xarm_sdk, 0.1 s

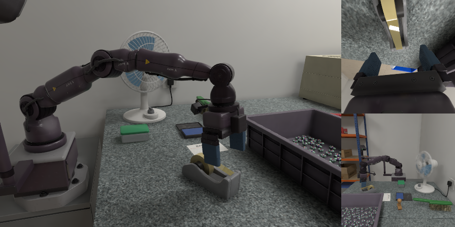R 489 -333 109, 7 -12 -99, 87 49 0, 94. Camera 253 -760 361, 22 92 -32, 97 -23 0
arm.set_servo_cartesian([488.9, -333.2, 108.7, 179.8, 7.8, 119.4])
arm.set_gripper_position(850)

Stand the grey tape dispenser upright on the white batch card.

arm.set_servo_cartesian([475.5, -309.3, 90.7, 179.8, 7.8, 119.5])
